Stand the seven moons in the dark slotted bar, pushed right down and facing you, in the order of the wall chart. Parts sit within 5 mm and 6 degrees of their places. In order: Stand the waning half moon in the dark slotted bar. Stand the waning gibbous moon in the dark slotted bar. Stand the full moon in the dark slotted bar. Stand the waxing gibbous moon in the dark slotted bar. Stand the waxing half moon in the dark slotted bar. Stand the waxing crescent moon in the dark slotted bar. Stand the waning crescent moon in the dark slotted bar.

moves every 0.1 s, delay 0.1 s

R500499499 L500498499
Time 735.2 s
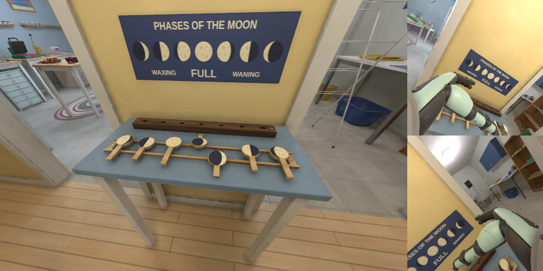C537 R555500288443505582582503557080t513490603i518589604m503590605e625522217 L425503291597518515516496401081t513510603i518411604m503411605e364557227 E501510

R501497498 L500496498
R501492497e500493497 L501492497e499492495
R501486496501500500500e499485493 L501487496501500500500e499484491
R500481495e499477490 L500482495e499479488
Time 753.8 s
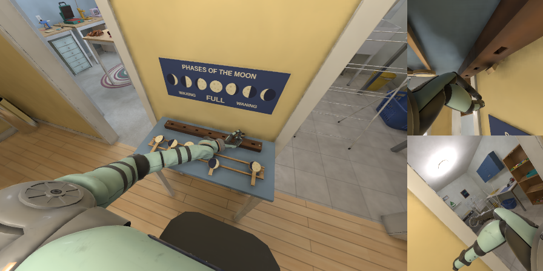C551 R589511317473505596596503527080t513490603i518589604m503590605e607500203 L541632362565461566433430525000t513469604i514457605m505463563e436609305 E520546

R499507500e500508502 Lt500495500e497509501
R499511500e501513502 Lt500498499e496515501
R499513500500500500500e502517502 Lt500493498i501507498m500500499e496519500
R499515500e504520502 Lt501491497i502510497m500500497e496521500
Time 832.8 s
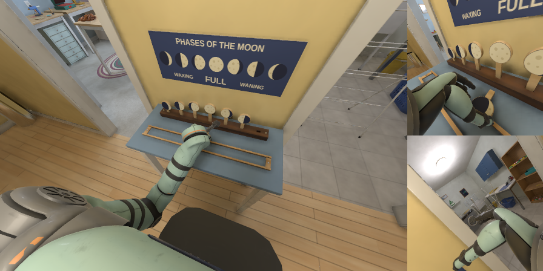C554 R586509310472505596596503527080t513490603i518589604m503590605e607501197 L493624344544584531567492426045t512500605i512421605m506463562e446626266 E520546

L498515500500499500500e481499507
L498512499t500499500i500502500e485499506
L499508499t500496500i500504500e489498505
L499506500i500504500e491498504
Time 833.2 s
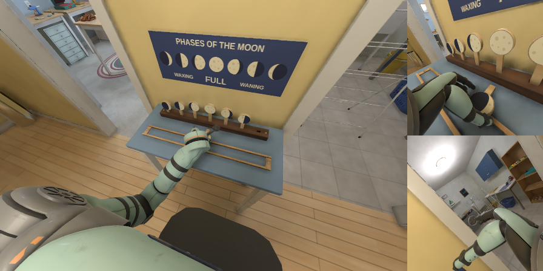C554 R586509310472505596596503528080t513490603i518589604m503590605e607501197 L493631344544584532568493427045t512500605i512422605m506463562e438625268 E520546

Li500504500e495499503
Lt500497500i500504500
Li500505500
Lt500497500i500505500
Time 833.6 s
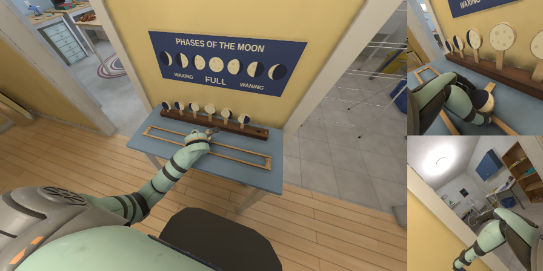C554 R586509310472505596596503527080t513490603i518589604m503590605e607501197 L493633344544584532568492427039t512496605i513427605m506463562e436625270 E520546

Lt500497500i500505500
Lt501500500i500501500
Lt501496500i501505500m500500499
Lt501491500i501509500m500500497
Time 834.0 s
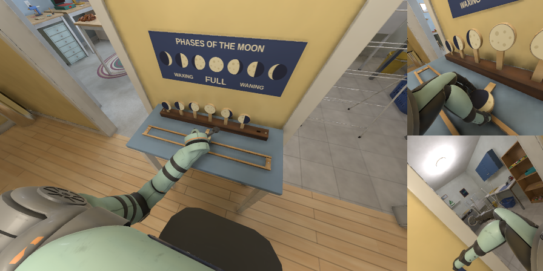C554 R586509310472505596596503527080t513490603i518589604m503590605e607501197 L493633344544584532568492427036t512495605i512430605m506463562e436625270 E520546

Lt500489500i501510499
Lt500488500i501511499m500500497
L499497499t500488499m500500497
L500487499500502501500e500498507
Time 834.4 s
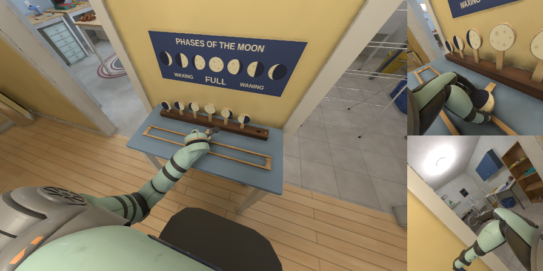C554 R586509310472505596596503527080t513490603i518589604m503590605e607501197 L493633344544584532568492427034t512494605i513431605m506463559e436625270 E520546

L501476499500505502500m500500497e501496515
L507474499499512506500e503494520
L514478500499520511500e505492524
L519483500499524513500i500511499m500500498e508492523
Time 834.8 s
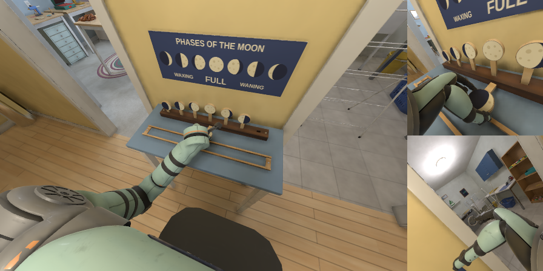C554 R586509310472505596596503527080t513490603i518589604m503590605e607501197 L495624344542587525557496418034t512493604i513431605m506463556e437623275 E520546

L522486499499526514500
L523488499500526514500
L522490499501526514500m500499498
L522492499502526514500
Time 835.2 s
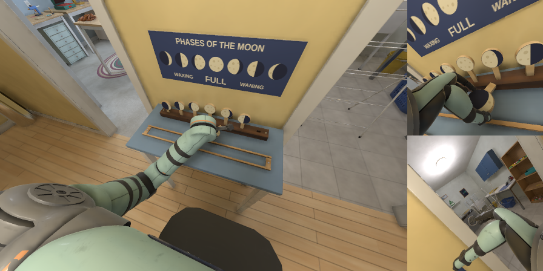C554 R586509310472505596596503527080t513490603i518589604m503590605e607501197 L505619343528595511521505402034t512494604i512431605m506463554e440619285 E520546

L523493498502526514500e502482528
L523493498502526514500
L523493497503526514500
L523493496504526514500
